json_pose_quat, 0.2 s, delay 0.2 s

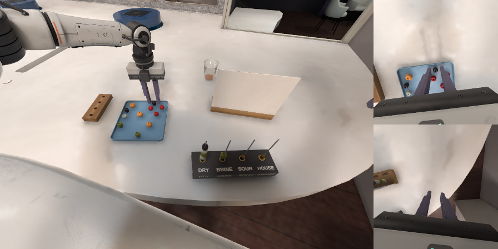R 599 -395 177, 0 0 -100, -24 -97 0, 30. L 541 329 33, 0 0 -100, 35 -94 0, 30. Base. Head 20 51. Camera 142 26 443, 60 22 -77, 34 -94 0
{"right": {"position": [0.599, -0.395, 0.177], "rotation": [0.000, 0.993, -0.120, 0.002], "gripper": 0.030}, "left": {"position": [0.541, 0.329, 0.033], "rotation": [0.000, -0.984, -0.175, 0.001], "gripper": 0.030}, "base": [0.000, 0.000, 0.000], "head": [0.347, 0.883]}

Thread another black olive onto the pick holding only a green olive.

{"left": {"position": [0.541, 0.328, 0.022], "rotation": [0.000, -0.985, -0.175, 0.000]}}
